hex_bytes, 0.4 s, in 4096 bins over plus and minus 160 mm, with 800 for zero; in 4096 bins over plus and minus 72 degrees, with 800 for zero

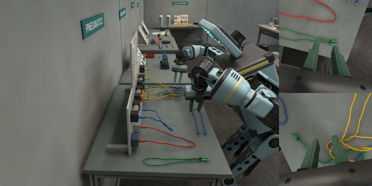R 275 607 1586, -19 86 -47, -94 -1 35, 26. L 243 484 902, -1 97 25, 100 1 -1, 26. Base. Camera 761, -1 40 91, 100 2 0

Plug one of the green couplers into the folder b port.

8523CEAC99A37F6527C2E800800800800800800C46800800800
